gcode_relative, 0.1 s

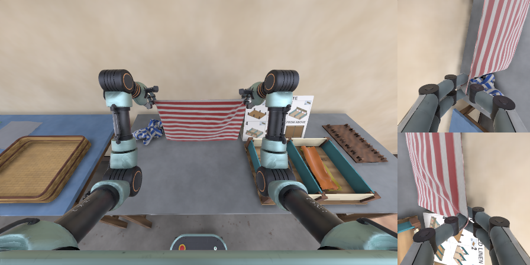R 671 -225 356, 67 10 -74, 74 0 67, 0, tips 0 -4 145, 12 4 148, -12 4 147. L 671 224 357, 67 -10 -74, -75 -14 -65, 0, tips 0 5 145, 12 -1 147, -12 0 146. Base. Head 0 48. Camera 131 0 727, 67 0 -74, 0 -100 0

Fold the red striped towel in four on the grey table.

T2 G91 G1 X0.0 Y0.0 Z0.0 A0.0 B0.0 C0.0 S0.5
